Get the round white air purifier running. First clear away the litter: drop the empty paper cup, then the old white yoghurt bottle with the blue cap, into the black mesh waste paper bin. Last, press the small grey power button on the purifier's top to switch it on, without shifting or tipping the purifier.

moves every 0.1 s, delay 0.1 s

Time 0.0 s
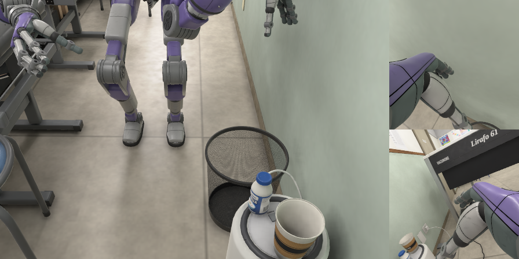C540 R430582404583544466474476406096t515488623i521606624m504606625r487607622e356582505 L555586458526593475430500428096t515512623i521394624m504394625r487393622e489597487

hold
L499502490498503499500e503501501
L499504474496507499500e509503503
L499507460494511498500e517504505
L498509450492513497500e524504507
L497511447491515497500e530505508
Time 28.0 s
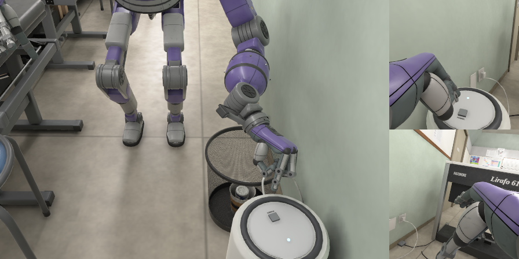C540 R417573391554573457510444418096t515488623i521606624m504606625r487607622e342578485 L544637368497573432423542549000t521456580i517453624m506457575r490460566e541605485

L495483515
L497490509
hold
hold
hold
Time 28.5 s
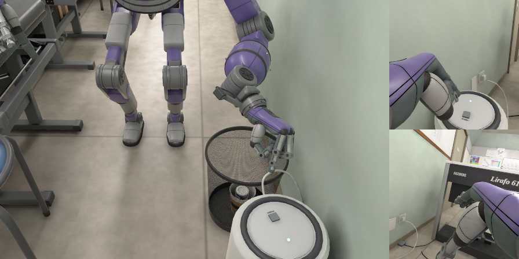C540 R417573391554573457510444418096t515488623i521606624m504606625r487607622e342578485 L542631374497573432423542549000t521456580i517453624m506457575r490460566e545604491

Lt500500502i499496501
Lt499501516i498482504m499499511r500501505
Lt497518537i498463504m498487533r499499525
Lt495546541i501451501m498456547r497473550
Lt495552527i504457497m498442538r497445551
Lt497538509i504472495m499457518r498436530
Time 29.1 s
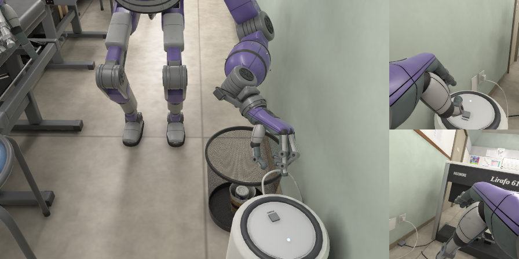C540 R417573391554573457510444418096t515488623i521606624m504606625r487607622e342578485 L542631374497573432423542549043t517482622i516414629m504433617r489451605e545604491

Lt499519499i504487497m500473503r500461507
Lt500507498i502493498r500481498
Lr500492498
hold
hold
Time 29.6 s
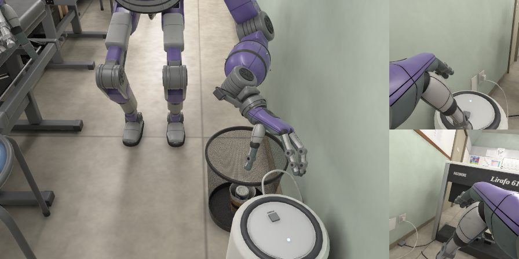C540 R417573391554573457510444418096t515488623i521606624m504606625r487607622e342578485 L542631374497573432423542549096t516511623i521395624m504394626r487394622e545604491

hold
hold
hold
hold
hold
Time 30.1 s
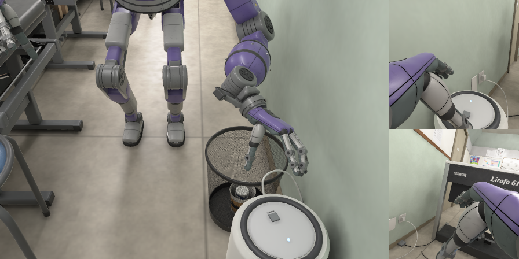C540 R417573391554573457510444418096t515488623i521606624m504606625r487607622e342578485 L542631374497573432423542549096t516512623i521394624m504394626r487393621e545604491

hold
hold
hold
hold
hold
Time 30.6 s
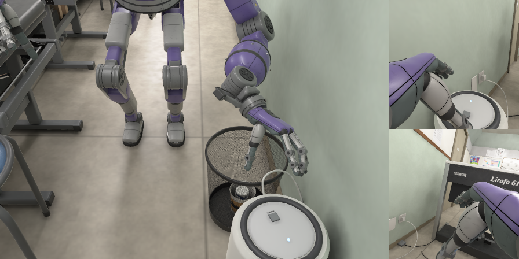C540 R417573391554573457510444418096t515488623i521606624m504606625r487607622e342578485 L542631374497573432423542549096t516512623i521394624m504394626r487393621e545604491

done
